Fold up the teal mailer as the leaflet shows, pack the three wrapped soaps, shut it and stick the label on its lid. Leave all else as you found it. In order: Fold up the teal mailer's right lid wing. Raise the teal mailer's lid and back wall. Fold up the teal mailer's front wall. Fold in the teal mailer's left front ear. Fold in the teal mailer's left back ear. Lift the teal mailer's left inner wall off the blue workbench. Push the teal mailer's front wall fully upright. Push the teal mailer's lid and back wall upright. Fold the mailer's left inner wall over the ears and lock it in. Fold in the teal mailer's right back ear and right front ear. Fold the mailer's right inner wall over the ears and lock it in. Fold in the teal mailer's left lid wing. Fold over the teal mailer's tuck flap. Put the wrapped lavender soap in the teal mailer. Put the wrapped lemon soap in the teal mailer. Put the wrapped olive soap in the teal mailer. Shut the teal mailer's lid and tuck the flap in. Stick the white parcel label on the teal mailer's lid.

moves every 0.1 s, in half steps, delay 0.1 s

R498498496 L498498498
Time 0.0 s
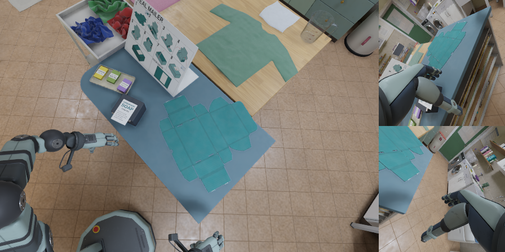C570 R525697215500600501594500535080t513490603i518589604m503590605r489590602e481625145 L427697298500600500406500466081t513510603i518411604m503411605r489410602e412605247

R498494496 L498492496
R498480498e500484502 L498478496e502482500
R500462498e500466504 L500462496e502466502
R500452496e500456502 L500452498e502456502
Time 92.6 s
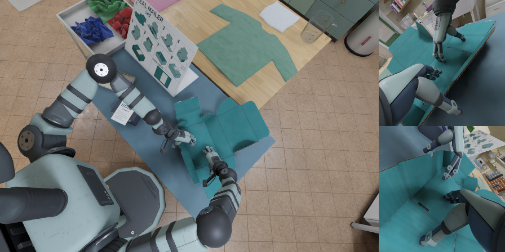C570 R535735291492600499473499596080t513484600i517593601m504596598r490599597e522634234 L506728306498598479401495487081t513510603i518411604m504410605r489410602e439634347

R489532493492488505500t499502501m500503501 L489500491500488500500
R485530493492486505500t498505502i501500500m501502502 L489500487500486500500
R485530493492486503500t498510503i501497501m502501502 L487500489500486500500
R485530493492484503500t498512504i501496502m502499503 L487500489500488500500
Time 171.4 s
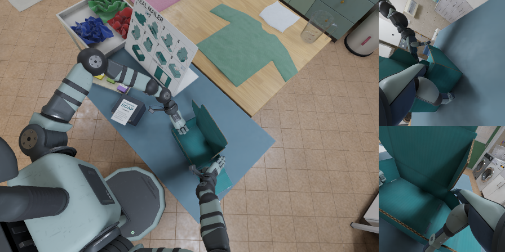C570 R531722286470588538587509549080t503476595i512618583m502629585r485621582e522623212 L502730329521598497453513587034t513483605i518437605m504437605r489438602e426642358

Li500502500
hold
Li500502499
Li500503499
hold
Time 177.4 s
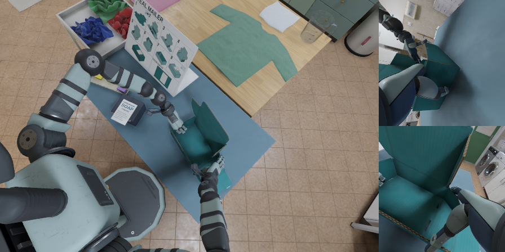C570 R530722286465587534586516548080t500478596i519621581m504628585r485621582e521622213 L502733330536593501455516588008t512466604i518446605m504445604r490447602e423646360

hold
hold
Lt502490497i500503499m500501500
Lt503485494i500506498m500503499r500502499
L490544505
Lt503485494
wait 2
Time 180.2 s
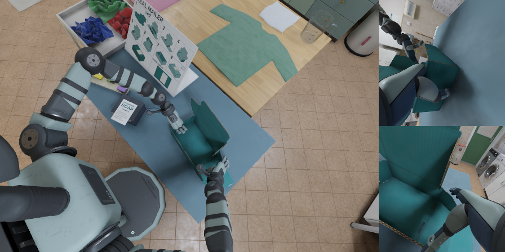C570 R536720285464587534585515551080t508470590i518615586m503617591r488617584e521622210 L502733331535594502454515588029t512479604i518437605m503438605r489438602e422644360

R508504493t503499498i500495503m500495500 L498492500498500506500t500512501i500489501m500489501r500491500
R505504492500498498500r501495502 L500488498497500508500t500506500i500494500m500494500
R505504490m500496501r501498501 L500484496497500510500i500499500m500499500r500498500
R503506490t502500500 L500484496497498512500i500502500
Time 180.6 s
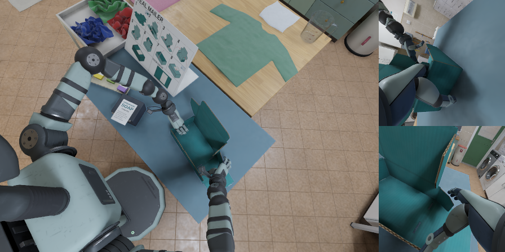C570 R538721284465587534584514552080t511469589i518610590m503612590r489612587e522623208 L502731331529596500453514587050t512490605i518427606m503428605r489430602e423642359

R503506490498498500500r500499501 L502482498495498514500m500502500
R501506492 L504476498495500516500i500502500
R500504494 L504462498495500518500
R498502496 L504446496495498518500
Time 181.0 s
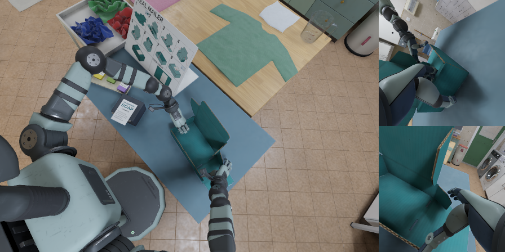C570 R539723282464588532584515553080t513469589i518610590m503611591r489611588e522624208 L502725330517598497451511587049t512491604i518430606m503430605r489430602e426638357

L508436493495498520500
L511436487497500520500
L528458464503500518500
L542488441509500513500
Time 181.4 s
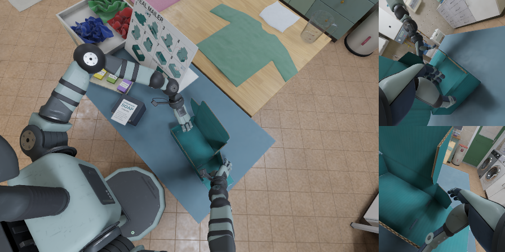C570 R539722282464588532584514553080t513469589i518610590m503611591r489611588e522624208 L505714327503600496450505586049t512491604i518430606m503430605r489430602e430631352

R500500498 L542522439511500507500
L531550452508500503500e552534470
L514576475504500502500e541552485
Re504506498 L502584494e530560496
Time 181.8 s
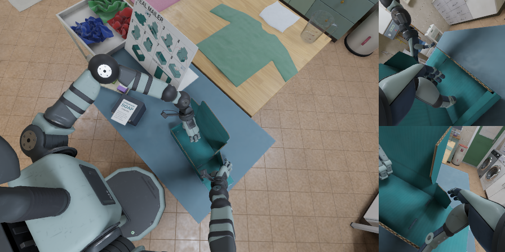C570 R539723282464588532584515553080t513469589i518610590m503611591r489611588e522624208 L513723317498600502450498586049t512491604i518430606m503430605r489430602e441636345

L496570502
L496548500
L496532498
L496524498
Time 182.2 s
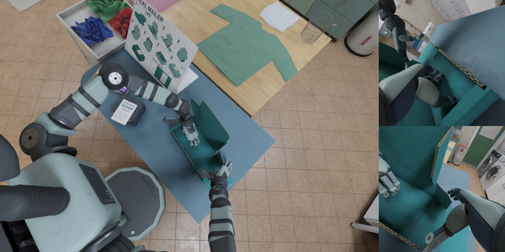C570 R539722282464588533584514553080t513469589i518610590m503611591r489611588e523624207 L513733316500600501450499586047t512491604i518432605m503431605r489430602e444644345

L494524502i500499500
hold
Li500498500
Li500497500
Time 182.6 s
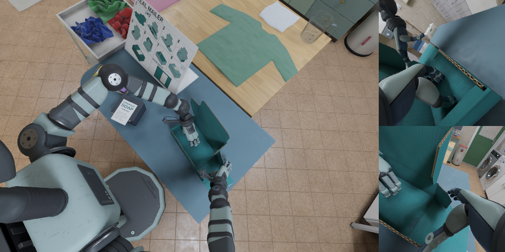C570 R539723282464588532584514553080t513469589i518610590m503611591r489611588e523624207 L513733316501600500450500586047t512491604i518432605m503431605r489430602e444645345

Lm500498501
hold
R502500502 Li499496501
hold
Lm500497501
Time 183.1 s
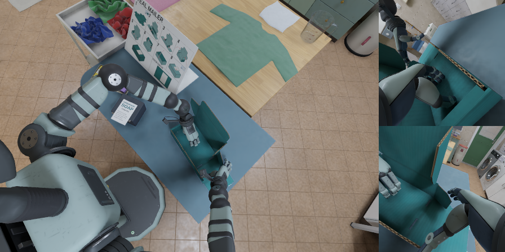C570 R539723282464588532584514553080t513469589i518610590m503611591r489611588e523625207 L513733316501600500450500587047t512491604i518432605m503431605r489430602e444645345

R500500502 Li499495501
Lm500497501
Lt500501500
R498498498500498498500t500503503i500496503m500496503r500497503 L494524502i499495501m500497502
R492496497498494496500t500507506i500493506m500492506r500493506
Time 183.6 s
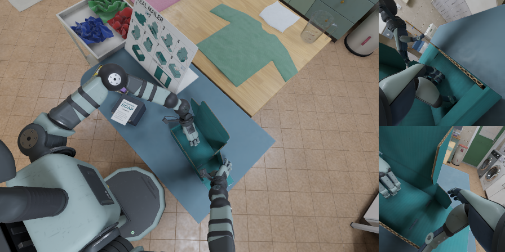C570 R539723282465588532583514553080t513469589i518610590m503611591r489610588e523624207 L513733317501600499450501587047t513490604i518432605m503431605r489430602e444645345

R486494497498490496500t500510508i500490508m500490508r500490508
R484496495496488496500t500510507i500489508m500489508r500489508 Li499494500
R484498495498488494500t500507505i500502498m500489507r500489507
R481500493497488490500t500505503m500494503r500494504
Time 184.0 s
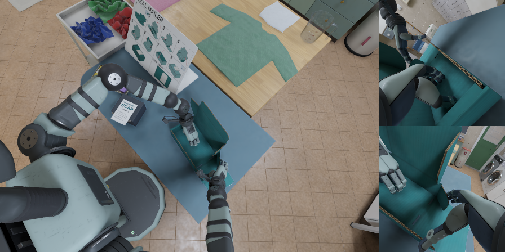C570 R535722281466590527579511560080t513481598i517604595m504596602r489597599e522623207 L513733317501600499450501587048t512491604i518432605m503431605r489430602e444645346

R481502491499490488500t500504502i500504496m500495503r500494503
R483506493499494486500t500505503m499500500 Li499493500
R488510495501496486500t500503502i501499501m500499500r500501499 Lt500499500
R492514497503498486500t500497498i500496503m500499500 Lm500496501
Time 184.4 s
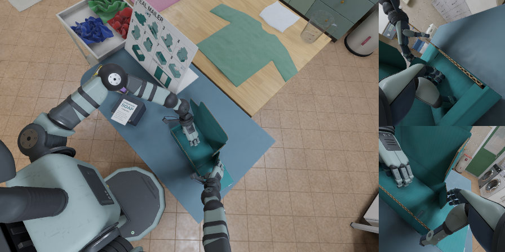C570 R533723279475593526577503564080t513485601i517608592m503595602r489594600e522622207 L513733317501600499450501587048t512491604i518431605m503430605r489430602e444645346

R502514500503504488500t500502499i500492505m500496501r500501500
R518510505502512494500t500504501i500491506m500495502 L494524500
R525506514502514496500i500492505r500498501 Li498493500
R522504527504516494500t500504502i500494503m500497501r500498501
